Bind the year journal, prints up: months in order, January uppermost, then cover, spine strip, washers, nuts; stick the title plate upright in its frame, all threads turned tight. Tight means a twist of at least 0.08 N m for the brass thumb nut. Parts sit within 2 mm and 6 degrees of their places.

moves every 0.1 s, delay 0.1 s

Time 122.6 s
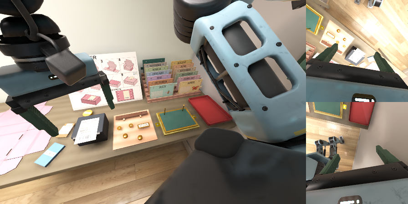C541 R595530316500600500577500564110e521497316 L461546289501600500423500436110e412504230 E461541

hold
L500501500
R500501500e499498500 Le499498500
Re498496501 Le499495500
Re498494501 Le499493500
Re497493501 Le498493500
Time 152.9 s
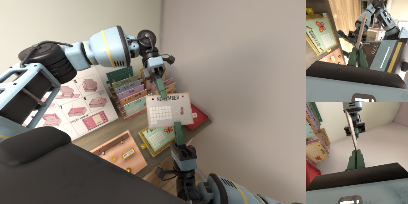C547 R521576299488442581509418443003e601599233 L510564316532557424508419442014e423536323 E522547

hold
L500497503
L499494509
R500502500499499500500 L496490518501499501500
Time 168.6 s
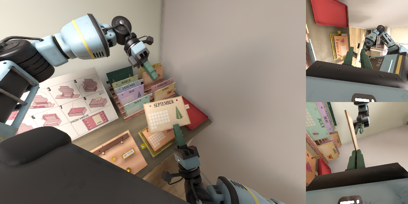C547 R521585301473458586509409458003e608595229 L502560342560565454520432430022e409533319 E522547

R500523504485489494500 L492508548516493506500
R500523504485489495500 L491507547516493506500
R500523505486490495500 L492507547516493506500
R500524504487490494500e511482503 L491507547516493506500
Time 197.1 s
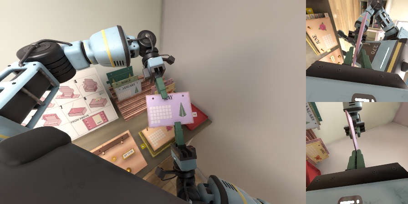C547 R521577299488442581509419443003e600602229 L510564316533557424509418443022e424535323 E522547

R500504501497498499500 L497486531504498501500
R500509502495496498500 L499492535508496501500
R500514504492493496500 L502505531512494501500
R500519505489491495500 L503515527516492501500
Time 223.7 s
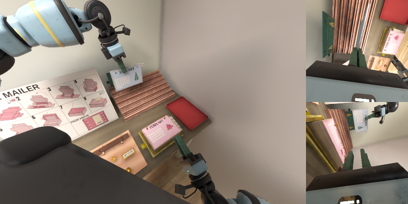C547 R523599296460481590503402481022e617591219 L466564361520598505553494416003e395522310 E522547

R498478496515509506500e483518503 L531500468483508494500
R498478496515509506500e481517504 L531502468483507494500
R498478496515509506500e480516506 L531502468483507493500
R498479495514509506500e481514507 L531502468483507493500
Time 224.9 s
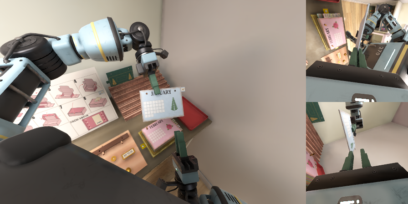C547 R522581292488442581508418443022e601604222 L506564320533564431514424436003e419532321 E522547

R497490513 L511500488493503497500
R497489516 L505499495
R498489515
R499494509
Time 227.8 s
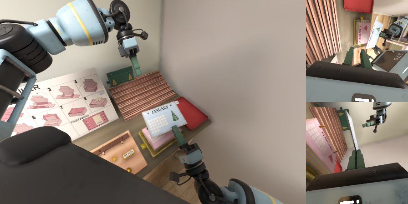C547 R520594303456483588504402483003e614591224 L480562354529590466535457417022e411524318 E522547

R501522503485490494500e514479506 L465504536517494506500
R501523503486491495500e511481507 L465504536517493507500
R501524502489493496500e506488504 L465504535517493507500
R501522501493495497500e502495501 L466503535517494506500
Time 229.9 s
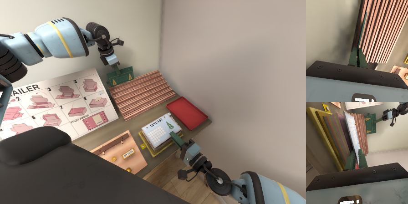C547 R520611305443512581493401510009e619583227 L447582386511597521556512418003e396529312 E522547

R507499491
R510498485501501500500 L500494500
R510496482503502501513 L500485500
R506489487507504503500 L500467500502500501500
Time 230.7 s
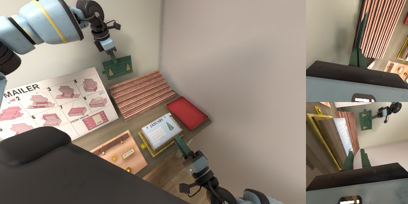C547 R524603297453493588500400492022e620588218 L447562385511597521556512418002e397523312 E522547

R497478496515509506500e484520500 L528480469487505496500
R498478496515510506500e483519502 L533495463485506494500
R497478496515510506500 L535505461484507493500
R497478496516509506500 L535510460483507493500e508504505
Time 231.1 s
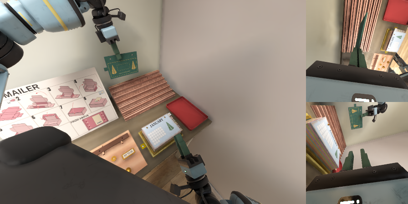C547 R523593295467470590506405470022e613596218 L459554372518598502550492414002e402518313 E522547

R498479496515509506500 L536509459483507494500e509505505
R498480495514509506500 L536508458483507494500e510506506
R498482495513508505500 L536508459483506493500
R498487496509505503500 L535508460483506493500
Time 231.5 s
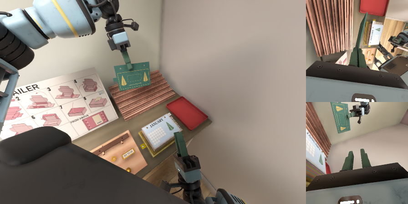C547 R522584293483448584509414449022e604603220 L475558354527593476539466414002e406520315 E522547

R499492498505503502500 L535507460483507494500
R500496499503502501500 L535507460483507494500
R500499500 L535506459483507493500
L534506460483506493500e515512506
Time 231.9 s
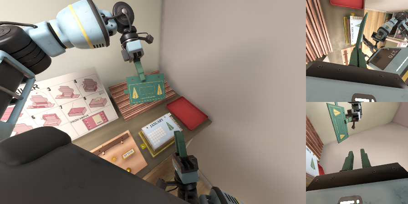C547 R522581292488442580508419442022e600606221 L491561337531581450526442423002e412526318 E522547

L533506461483506493500
L531505464485506494500
R500500501 L528504468487505495500
R499495507 L520503477490504496500
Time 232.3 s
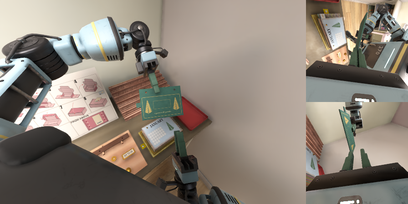C547 R522581292488442580508419442022e600606221 L505563321533564430513424437002e419532321 E522547

R498490513 L512501486493503497500
R497488516 L505500494
R498489515
R499494509
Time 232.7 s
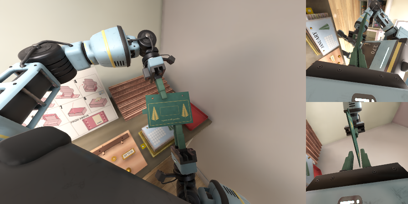C547 R521577298488442580508419442022e599605224 L510564315532557424508418443002e424536323 E522547

R499498503
hold
R500500500500500500478
hold
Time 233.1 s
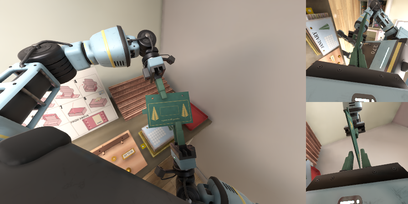C547 R521576300488442580508419442022e599605226 L510564316532557424509419443002e424536323 E522547

hold
hold
hold
hold
L500500500500500501520
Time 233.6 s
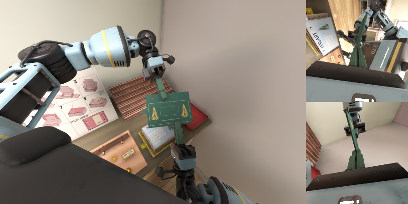C547 R521576300488442580509419443002e599605226 L510564316532556424508418443002e424536323 E522547

hold
R500499500500500500500
hold
R500500500 L500499503
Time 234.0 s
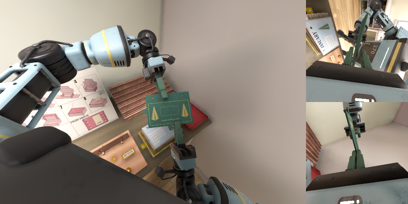C547 R521576300488442581509419443002e599605226 L510564316532557424509418443022e424536323 E522547

L499496507
R500502500499499500500 L498490515501499500500
R500504501497498499500 L496485526502499501500
R500508502494496497500 L494491529506499503511
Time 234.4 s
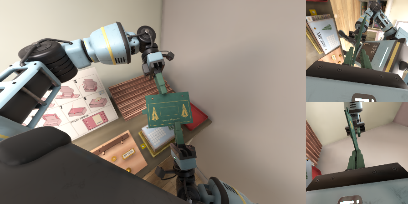C547 R521577300487443581509418444002e599605226 L509561321532558425509419442022e425535323 E522547

R500513504490494496500e514490498 L494504524511498506500
R500517505487492495500 L493515517515497507500
R499519505486490494500 L492518514516497508500e495487498
R499521505485490494500e512488497 L492519514516497508500e495487497
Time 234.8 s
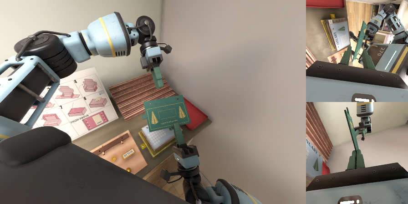C547 R520583301475458587508409458002e604601224 L506564330529572437518431430033e427531322 E522547

R500521505484490494500e519485498 L493519514516497508500
R501522504484490494500e519481501 L492520514515497508500
R501519504485490494500 L492516514516498508500
R500522503485490494500 L492518514516498508500
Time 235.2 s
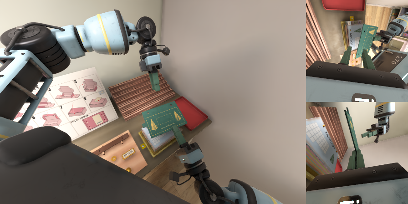C547 R520592303459481589504402481002e612594224 L503572336521588457529452417033e425526321 E522547

R500522503484490494500 L493518514516497508500
R500522503486491495500 L492517514516497508500
R500524502489492496500 L492516514515497508500
R501522501492495497500 L492516513514497507500
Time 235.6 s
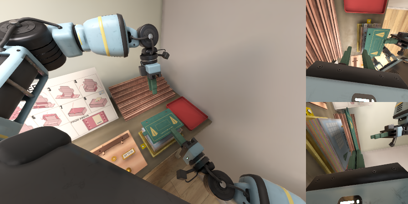C547 R520602305446504584497400502002e618585225 L499579342510597479537477410033e424523321 E522547

R501517501e501498503 L493515512514498507500
R500512500499499499500e498502501 L495511510511498506500
R499509500e498505498 L497507506507499504500
R500506500e498504498 L498504504504499502500
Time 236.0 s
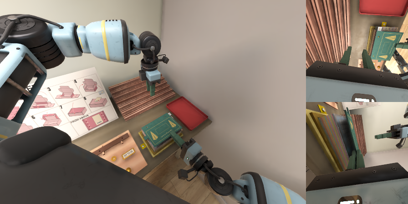C547 R520608305443509581494400508002e619584226 L496585347501600497542497409033e425521320 E522547

R500503500
L500500501501500500500
L500500500
hold
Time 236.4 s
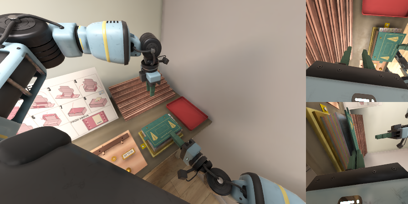C547 R520610305443510581494400508002e618585225 L496586348500600500542500409033e425521320 E522547

hold
R500501500499500499500
R500503500498500499510
R500502500498500499508
hold
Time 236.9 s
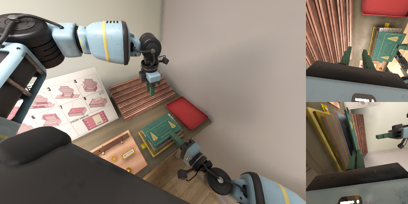C547 R520610305443511581493401509004e618584226 L496586348500600500542500409033e425521320 E522547

hold
hold
R503500496
R506500491
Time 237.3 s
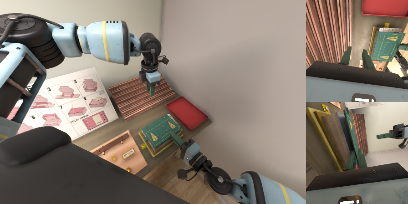C547 R520610305443512581493401510010e618584226 L496586348500600500542500409033e425521320 E522547

R509500486
R508498482501500501512
R501493478504501503500
R493488476507501505500e499512482
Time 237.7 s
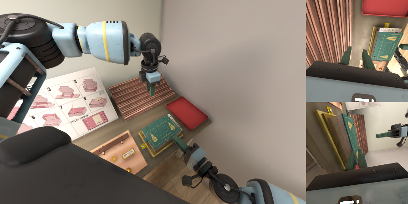C547 R523610299443511581494401510010e621584220 L496586348500600500542500409033e425521320 E522547

R491488481507500505500
R493492488505500503500
R497496495
hold
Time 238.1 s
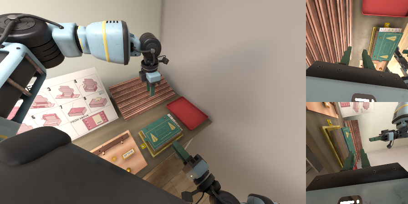C547 R521605291443501582500400501022e620588214 L496586348500600500542500409033e425521320 E522547

hold
hold
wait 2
B499498501
B497494503
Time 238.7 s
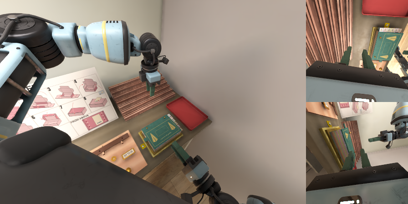C547 R520605291443500582500400500022e620588214 L496586348500600500542500409033e425521320 E522547

R500500499 B495489506
B492483509
B489477512
B487472515
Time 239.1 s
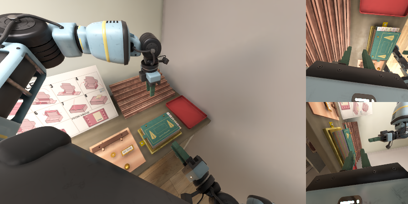C547 R520605291443501582500400501022e621588214 L496586348500600500542500409033e425521320 E522547

B485469517
B484467518
B484465519
B483464519
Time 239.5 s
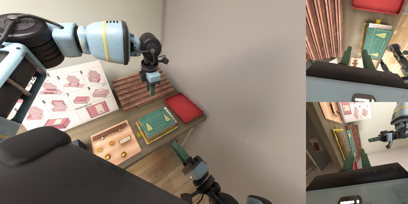C547 R520605291443500582500400500022e619588215 L496586348500600500542500409033e424521322 E522547

B483465519
B484467518
B486470517
B488474514
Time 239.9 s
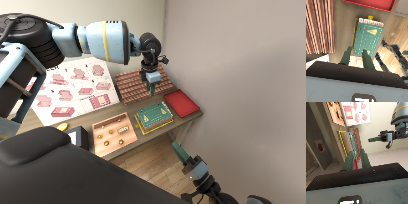C547 R520605291443500582500400500022e619588215 L496586348500600500542500409033e424521322 E522547

B490478512
B492483509
B494488506
B497494503
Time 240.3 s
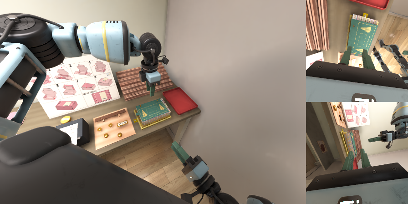C547 R520605291443500582500400500022e620588215 L496586348500600500542500409033e424521321 E522547

hold
hold
hold
hold
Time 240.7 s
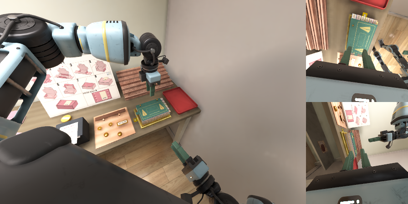C547 R520605291443501582500400500022e620588214 L496586348500600500542500409033e425521320 E522547

L493501499
L484502499
L470504498
L458506496
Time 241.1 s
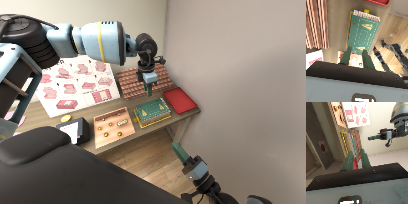C547 R520605291443500582500400500022e620588214 L491586347500600500542500409033e421521320 E522547

L450507495
L447507495
L446508495e453507480
L446509495e455507477
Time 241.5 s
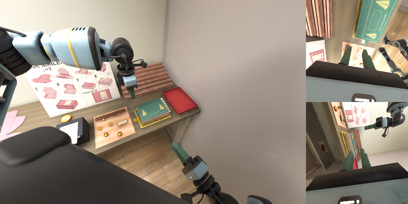C547 R520605291443500582500400500022e620588214 L469590345500600500542500409033e402524314 E522547

L447511496
L449516495
L458528496
L467539497
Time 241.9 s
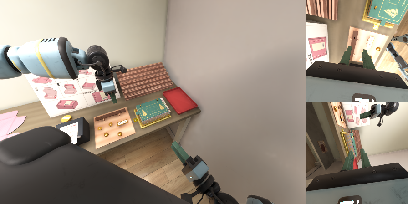C547 R520605291443500582500400500022e620588214 L447596343500600500542500409033e384530304 E522547

L476544498
L483543499
L488533499500499500500e496506498
L493520499
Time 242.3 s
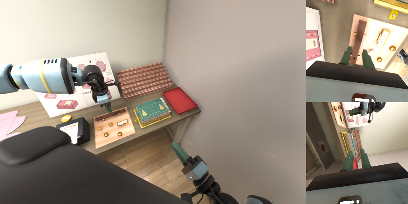C547 R520605291443501582500400500022e620588214 L437615342500600500542500409033e377537299 E522547

L497508500
hold
hold
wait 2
L501507499
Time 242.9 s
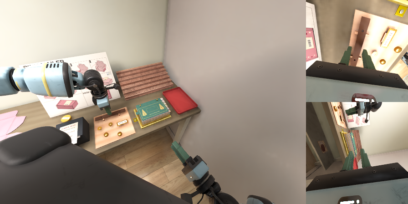C547 R520605291443500582500400500022e620588214 L435618342500600500543500410033e377538298 E522547

L501513497
L500515497
L500512499
L500507500
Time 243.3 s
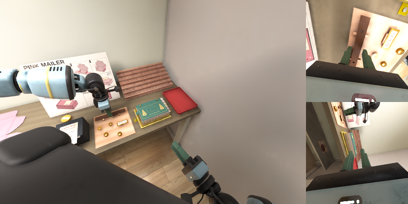C547 R520605291443500582500400500022e620588214 L436622341500600500543500410033e377539299 E522547

hold
hold
L500500500500500499467
hold
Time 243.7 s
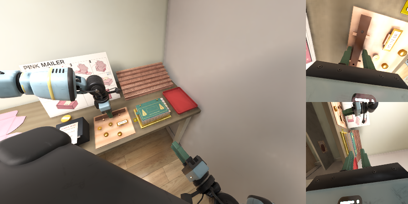C547 R520605291443500582500400500022e620588214 L436624341500600500543500410033e378539300 E522547

hold
hold
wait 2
L500494500
L501486501
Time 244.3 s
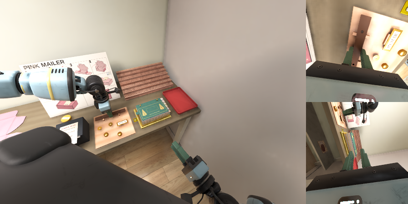C547 R520605291443500582500400500022e620588214 L435624341501600500543500410023e377539299 E522547

L506474502
L512465504500500501500
L523463508
L532467511e524483519
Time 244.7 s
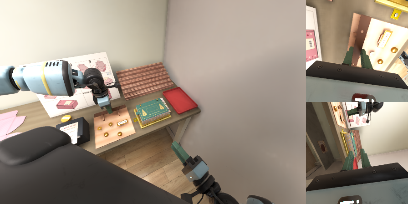C547 R520605291443500582500400500022e620588214 L438614342500600500543500410023e378537299 E522547

L540480515e533484525
L546493517e540490528
L549502517e543496527
L549504517e547497525
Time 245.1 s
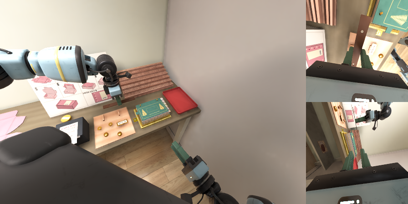C547 R520605291443500582500400500022e620588214 L455604348500600500543500410023e391531309 E522547

L549505517
L549503517
L545504516
L540503515
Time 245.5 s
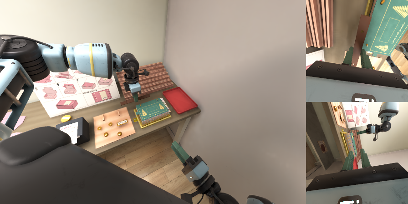C547 R520605291443500582500400500022e620588214 L476606356500600500543500410023e412531319 E522547

L529502510
L518502506
L508501503
hold
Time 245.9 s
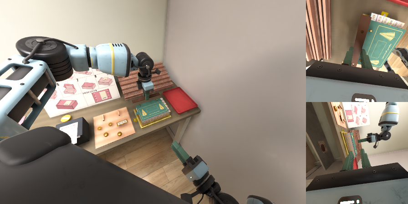C547 R520605291443500582500400500022e620588214 L489607360500600500543500410023e425533322 E522547

L499500500500501500500
L499500500
hold
hold
